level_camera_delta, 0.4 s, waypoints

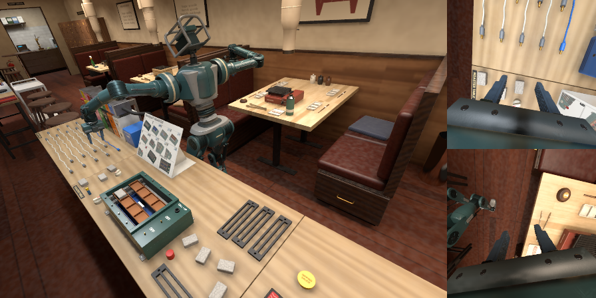R 47 498 1985, 0 100 0, 34 0 94, 52. L -852 622 1191, -17 98 3, 72 11 69, 58. Base. Camera 814, -5 54 84, 100 9 0

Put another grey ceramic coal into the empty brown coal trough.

R500500500 L462575383501496507500 B500500500
